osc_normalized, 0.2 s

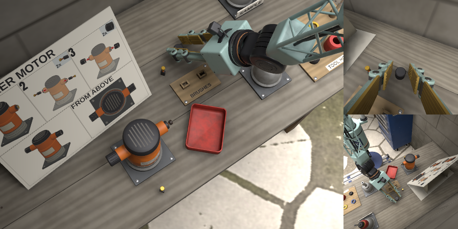R 993 113 47, 67 25 -70, 34 -94 -1, 46. Base. Camera 536 493 1059, 27 -22 -94, -55 -83 4

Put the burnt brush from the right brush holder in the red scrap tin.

[-0.096, 0.018, 0.155, 0.185, 0.057, -0.119, 0.66, 0.000, 0.000, 0.000]
